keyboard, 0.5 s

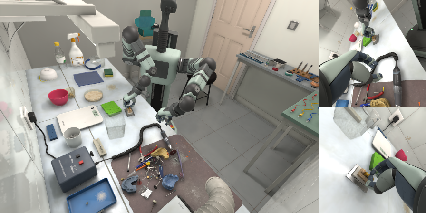R -119 692 824, -1 100 -1, -93 -1 -36, 0, tips 14 31 90, 16 45 92, 5 36 62, -8 34 55. L 89 613 638, -1 100 0, 87 1 -49, 24, tips 12 -21 105, 20 -58 105, 5 -58 105, -8 -34 55. Base. Camera 728, 7 62 78, 99 -11 0

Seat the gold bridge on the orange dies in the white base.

R> f1 index 0 2 0 L> x1
